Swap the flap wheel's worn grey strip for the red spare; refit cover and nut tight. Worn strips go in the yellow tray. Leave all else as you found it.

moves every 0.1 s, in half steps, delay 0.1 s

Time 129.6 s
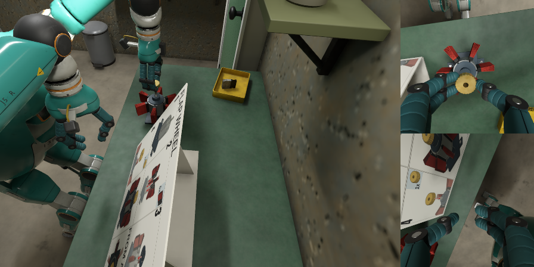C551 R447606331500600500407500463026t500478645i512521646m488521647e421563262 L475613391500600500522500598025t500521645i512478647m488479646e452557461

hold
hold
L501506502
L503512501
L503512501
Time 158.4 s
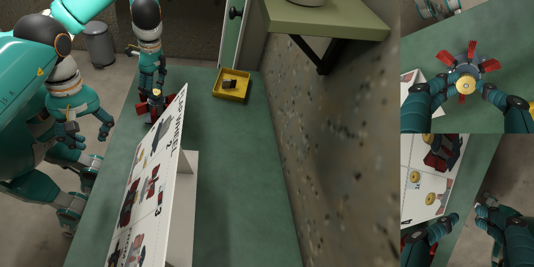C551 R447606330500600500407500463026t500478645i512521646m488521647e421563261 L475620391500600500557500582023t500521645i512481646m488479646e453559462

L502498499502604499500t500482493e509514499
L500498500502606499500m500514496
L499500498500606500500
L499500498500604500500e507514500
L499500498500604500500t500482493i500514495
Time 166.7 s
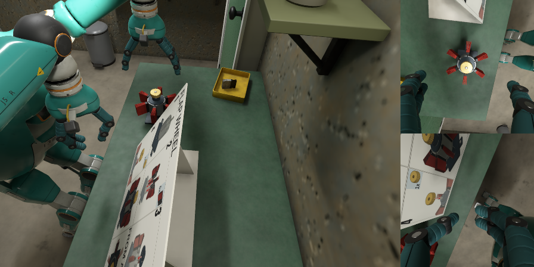C551 R447606330500600500407500463026t500478645i512521646m488521647e421563261 L474598390500600500400500500126t500575645i512426646m488426647e456562459

done
